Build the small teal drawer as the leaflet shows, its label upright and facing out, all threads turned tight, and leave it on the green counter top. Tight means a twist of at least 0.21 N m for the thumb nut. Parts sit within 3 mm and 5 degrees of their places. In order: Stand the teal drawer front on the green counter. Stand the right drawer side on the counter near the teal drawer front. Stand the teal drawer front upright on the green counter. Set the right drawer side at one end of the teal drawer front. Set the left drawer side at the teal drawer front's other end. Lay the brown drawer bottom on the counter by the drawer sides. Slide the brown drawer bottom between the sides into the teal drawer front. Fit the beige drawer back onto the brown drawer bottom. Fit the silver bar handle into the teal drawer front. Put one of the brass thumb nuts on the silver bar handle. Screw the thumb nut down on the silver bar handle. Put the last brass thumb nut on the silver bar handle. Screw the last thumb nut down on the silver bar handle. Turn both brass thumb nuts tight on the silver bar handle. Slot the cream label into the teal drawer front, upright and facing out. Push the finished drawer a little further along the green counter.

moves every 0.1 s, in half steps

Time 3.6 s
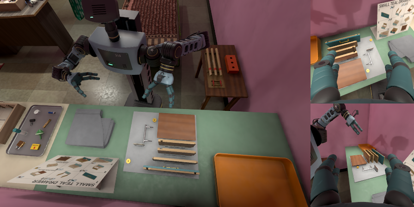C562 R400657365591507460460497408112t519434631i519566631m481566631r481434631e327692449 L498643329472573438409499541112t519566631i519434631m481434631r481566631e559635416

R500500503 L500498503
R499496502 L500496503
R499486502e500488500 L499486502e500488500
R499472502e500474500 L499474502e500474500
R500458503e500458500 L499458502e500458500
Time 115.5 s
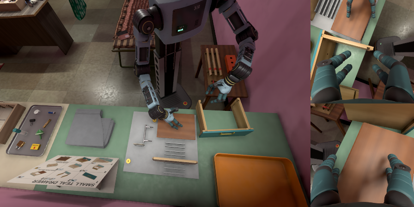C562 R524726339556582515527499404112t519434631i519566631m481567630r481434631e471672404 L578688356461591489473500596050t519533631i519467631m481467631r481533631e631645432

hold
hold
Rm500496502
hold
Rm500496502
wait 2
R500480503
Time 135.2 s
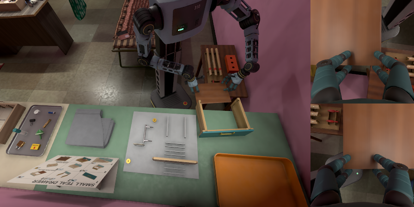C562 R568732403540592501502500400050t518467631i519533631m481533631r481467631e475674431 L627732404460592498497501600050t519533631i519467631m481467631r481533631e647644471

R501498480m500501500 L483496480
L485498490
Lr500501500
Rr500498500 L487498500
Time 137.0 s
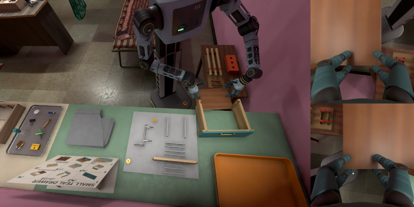C562 R568733389540592500503499400050t518467631i519533631m481533631r481466631e477674424 L627732390460592498498501600050t519533631i519467631m481467631r481533631e643648460

R506496450m500502500r500499500 L488498448
R506496455 L489496454
R506496468 L487496468
Rt501500501m500502501 L489496483
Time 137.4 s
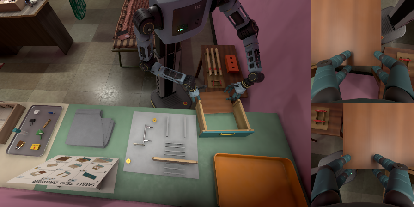C562 R568733382540592500503499400050t518467631i519533631m481533631r481467631e479675419 L627732383460592498498501600050t519533631i519467631m481467631r481533631e640649453

hold
hold
hold
R495490503t500506500i500494500m500495500r500505500 L499490502m500499501
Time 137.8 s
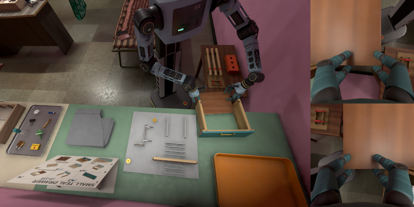C562 R568733381540592500502499400050t519467631i519533631m481533631r481467631e479675419 L627732383460592498498501600050t519533631i519467631m481467631r481533631e640649453

R485478506t500512500i500488501m500488500r500512500 L509478505499500502500
R484450510500502497500t499513499r500512500 L507448514499496502500
R486422507500506497500t499506499i500494500m500492499r500510500 L501424524499488502500
R494402476498522496500t500504500i500495500m500494500 L483432530498470506500m500501499e540470567
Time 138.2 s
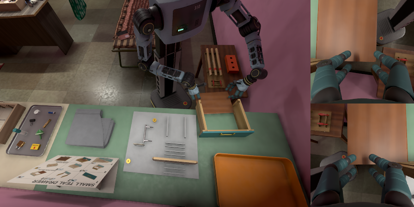C562 R566724382542591499500499400027t518479631i519523631m481522631r481479631e477674420 L628724385460591496494502600050t519533631i519467631m481466632r481533631e643647457

R499396439499538492500t500505499i500491498m500491498r500507498 L467456530497450510500
R504400404497552487500t500515495i500477492m500478492r500520492e531504484 L454480527497432513500
R504404386497558487500t500500501i500499500m500499500r500500501e542502478 L447490526496422515500
R505410376496562486500t500495502m500505502r500495502e552500473 L444494526493418515500
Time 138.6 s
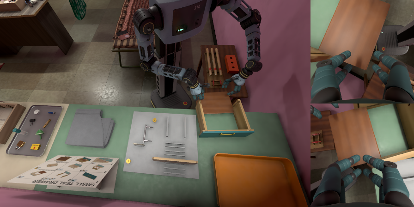C562 R567710369545589488477499403004t518488629i519509628m481509628r481490628e480675419 L622721388459589481463503593050t519533631i519467631m481467631r481533631e647643470

R504416373494566485500e560496472 L443496528491418514500
R506424369492568485500m500507502 L440496528490418515500
R507432365490570487500 L437496528488418514500
R507446357487574487500 L436494530487418513500
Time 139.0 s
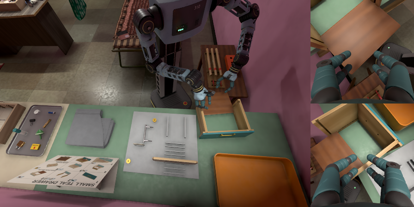C562 R569695344543584466438499421021t518481631i519518631m481519631r481481631e491674414 L612721393469584456421503561050t519533631i519467631m481467631r481533631e648641482

R508456353487576487500 L433494527485418511500
R508470353485576490500i500501500e570472441 L435492524484420510500
R508482353482576490500e557466425 L441496521485422508500
R508500366484570491500e550464427 L456512518486432507500
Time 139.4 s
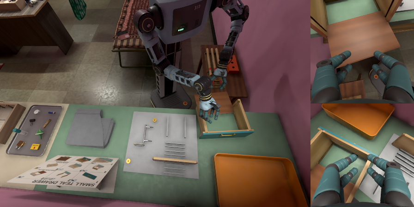C562 R570691323530579447413499450022t518481631i519519631m481519631r481481631e503670405 L603720396485580441404501526050t519533631i519467631m481467631r481533631e640648493

R505520385485560493500e546464439 L469534516489444504500
R503544424488538495500 L481554510
R501560462 L489564507497482500500
R499550489496508499500 L496550505
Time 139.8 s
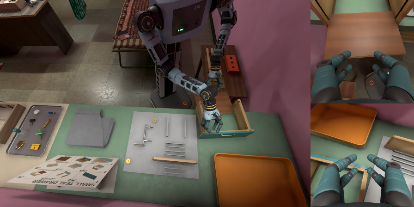C562 R571696307517575436403500474022t518481631i519519631m481519631r481481631e509665397 L599727398498576436400500502050t519533631i519467631m481467631r481533631e626657499

R498530499 L497528503
L499510502
hold
hold
hold
